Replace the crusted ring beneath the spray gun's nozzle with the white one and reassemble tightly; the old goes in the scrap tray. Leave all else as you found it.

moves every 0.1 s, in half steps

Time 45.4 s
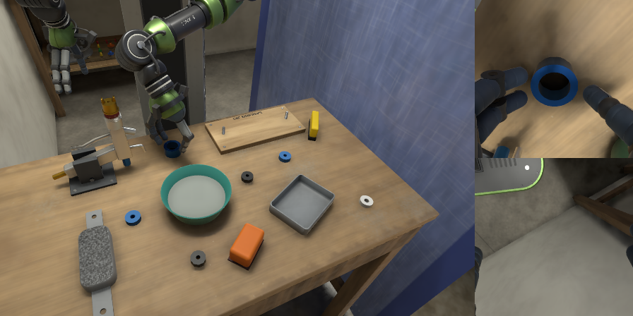C544 R394613439500598482503482402126t500425646i512574647m488574647e391531514 L466629397500600500587500451051t500536645i512467647m488467646e508549466

L496378500500510500500
L494370497500510500500
L490366495500510500500
L485366490500512500500
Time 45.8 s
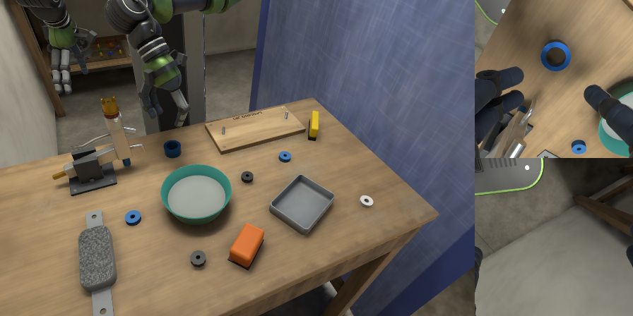C544 R394613439500598482503482402126t500425646i512574647m488574647e391531514 L465607396499600500584500445053t500536645i512465647m488466646e510549468

L475368485500512498500
L464376478500512498500t500496500i500504500m500504500
L441396465500510500500t500495500i500505500m500505500
L423422453502510500500i500505500m500505500
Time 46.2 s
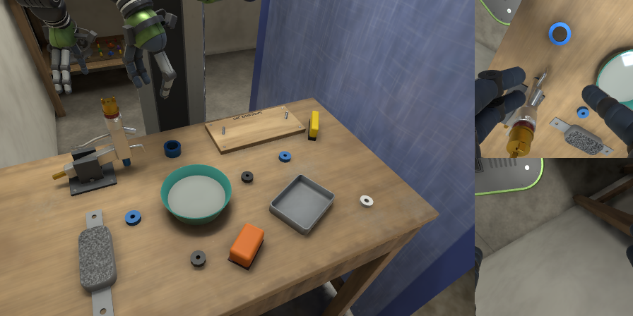C544 R394613439500598482503482402126t500425646i512574647m488574647e391531514 L461587393500600500580500440050t500534645i512467647m488467646e505550462

L409458446502510500500i500502500m500502500
L410488444500510500500t500493499i500506499m500505499
L426512456500508500500t500498500i500502500m500502500
L449522468500506500500t500494499i500506499m500506499
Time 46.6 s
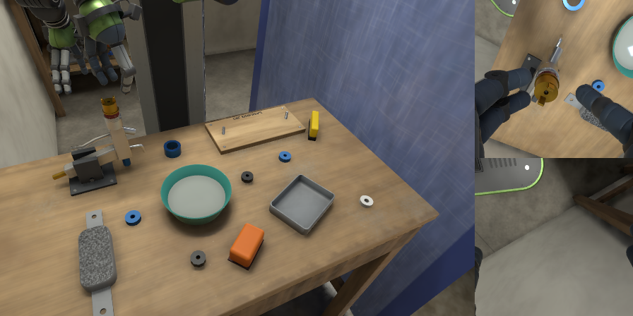C544 R394613439500598482503482402126t500425646i512574647m488574647e391531514 L444581383500600500576500435038t500528645i512473646m488472646e492548451

L473520485t500502501i500498501m500499501
L490510495
hold
Li500499500m500498500
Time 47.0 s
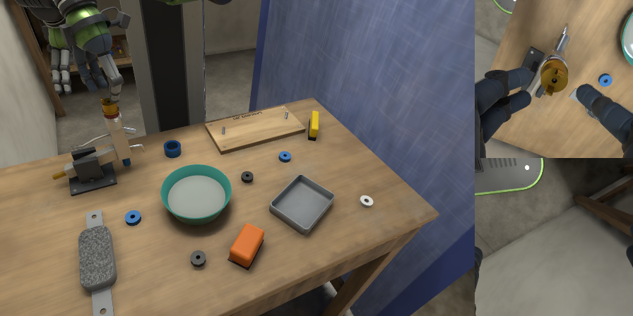C544 R394613439500598482503482402126t500425646i512574647m488574647e391531514 L440584381500600501575500434040t500529646i512471647m488472647e489547449

hold
L502502500
L502514500
L504528500
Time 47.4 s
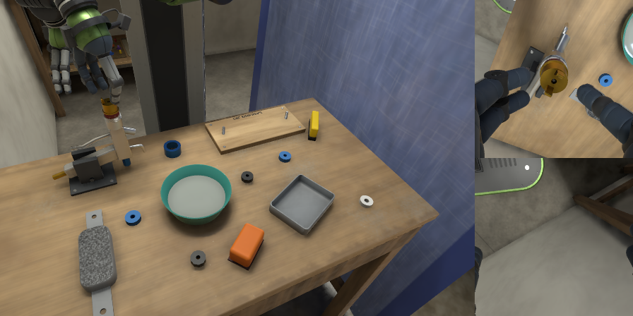C544 R394613439501598482503482402126t500425646i512574647m488574647e391531514 L440585381500600500575500434041t500530646i512471647m488471647e490548449

L504534500
L502532500
L502526500
L502520502
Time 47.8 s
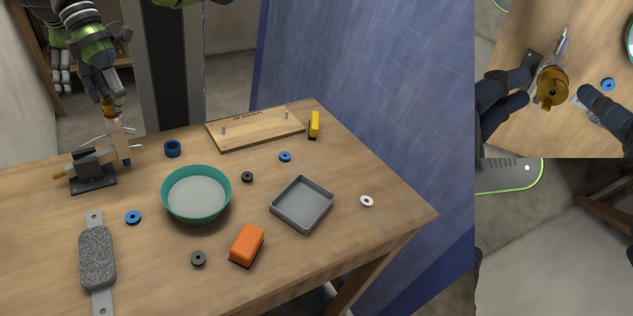C544 R394613439500598482503482402126t500425646i512574647m488574647e391531514 L441590381500600500575500434041t500530646i512471647m488471647e490548449

L502512502
hold
hold
Lt500495500i500505500m500504500
Li500506500m500505500
